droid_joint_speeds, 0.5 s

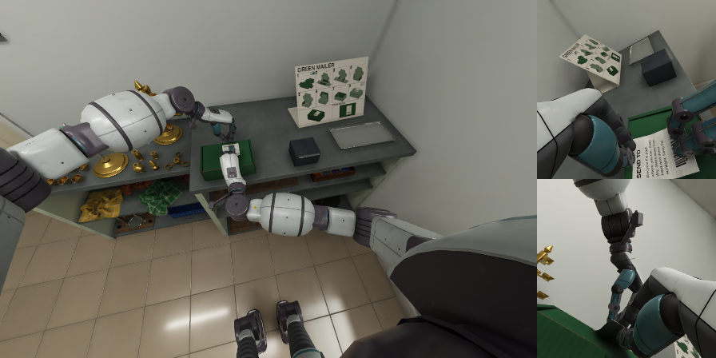R joints 42 25 -70 104 -66 -73 92, 679 20 112, 88 -8 -48, 48 -4 88, 0, tips 22 47 153, 30 64 155, 6 65 155. L joints 87 33 -86 79 99 -47 -35, 774 16 125, 0 -5 -100, -30 95 -5, 0, tips 21 -49 153, 30 -64 154, 6 -63 154. Torso joints 529. Base. Camera 145 -17 693, 54 -13 -83, -24 -97 0

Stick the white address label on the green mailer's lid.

[-0.02, 0.00, -0.01, -0.02, -0.03, 0.00, 0.03, 1.00, 0.000, 0.000, 0.000, 0.000, 0.000, 0.000, 0.000, 0.000, 0.000, -0.09, -0.02, 0.00, -0.02, -0.05, 0.06, -0.03, 1.00, 0.000, 0.000, 0.000, 0.000, 0.000, 0.000, 0.000, 0.000, 0.000, 0.000, 0.000, 0.000, 0.000]
